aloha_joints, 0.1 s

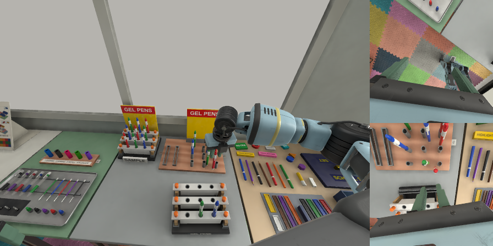R joints 88 51 -85 104 -106 83 -120, 484 -267 173, 14 -2 -99, -12 -99 0, 25. L joints 108 83 -98 128 -91 88 -135, 327 382 236, 1 1 -100, 0 -100 -1, 110. Torso joints 502. Base. Head -16 36. Camera 119 -24 648, 78 -22 -59, -27 -96 0
[1.885, 1.448, -1.713, 2.241, -1.585, 1.539, -2.349, 1.00, 1.538, 0.885, -1.477, 1.810, -1.856, 1.450, -2.090, 0.23, 0.502, 0.000, 0.000, 0.000, -0.278, 0.630]

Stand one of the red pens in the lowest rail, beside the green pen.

[1.890, 1.451, -1.709, 2.245, -1.583, 1.543, -2.348, 1.00, 1.551, 0.877, -1.475, 1.702, -1.843, 1.422, -2.216, 0.23, 0.501, 0.000, 0.000, 0.000, -0.279, 0.631]
